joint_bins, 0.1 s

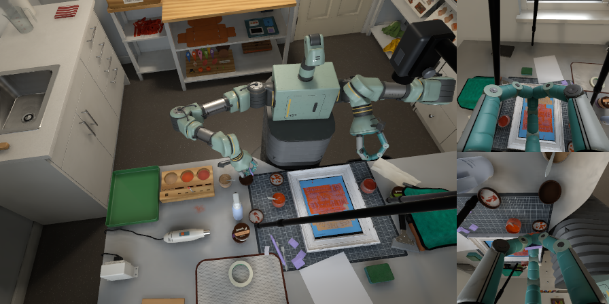R joints 102 70 -87 124 -97 101 48, 368 -262 199, -3 34 -94, -91 38 17, 1, tips 0 -8 146, 7 0 146, -9 7 147. L joints 133 30 -86 117 -144 129 -14, 486 135 467, 78 17 -61, 46 -80 37, 0, tips 0 7 132, 7 -4 133, -7 -4 133. Torso joints 264. Base. Camera 950 -287 1280, -53 -5 -84, 0 100 -7

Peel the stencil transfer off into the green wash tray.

128 128 128 128 128 128 128 0 128 128 128 128 128 128 128 128 128 140 125 116 129 133 132 142 0 128 128 128 128 128 128 128 128 128 128 128 128 128
